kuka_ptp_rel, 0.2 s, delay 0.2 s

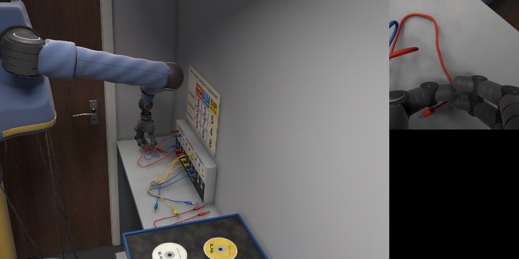R joints 78 5 -114 85 -64 -11 59, 674 129 44, 1 -1 -100, -36 93 -1, 0, tips 0 -9 159, 15 6 160, -15 5 160. Torso joints 945. Base. Camera -64 -1661 1144, 45 77 -45, 88 -48 6

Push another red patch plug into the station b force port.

PTP_REL {A1 -0.76, A2 -0.56, A3 -1.03, A4 -0.12, A5 1.07, A6 -0.93, A7 -1.69}
